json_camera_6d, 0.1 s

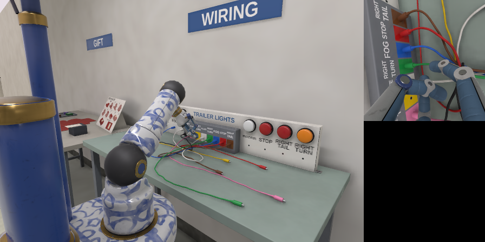R 82 71 1181, 67 73 14, -74 65 19, 25, tips 0 26 111, 15 9 147, -15 9 147. Base. Camera 426, -1 -98 -22
{"arm": {"position": [0.082, 0.071, 1.181], "rotation": [-0.045, 0.232, -0.972, -0.739, 0.647, 0.189], "gripper": 0.025, "thumb": [0.000, 0.026, 0.111], "index": [0.015, 0.009, 0.147], "middle": [-0.015, 0.009, 0.147]}, "base": [0.000, 0.000, 0.000]}

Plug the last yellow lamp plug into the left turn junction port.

{"arm": {"position": [0.107, 0.080, 1.150], "rotation": [-0.218, 0.221, -0.951, -0.723, 0.618, 0.309], "gripper": 0.024, "thumb": [0.000, 0.026, 0.111], "index": [0.015, 0.008, 0.147], "middle": [-0.015, 0.009, 0.146]}, "base": [0.000, 0.000, 0.000]}
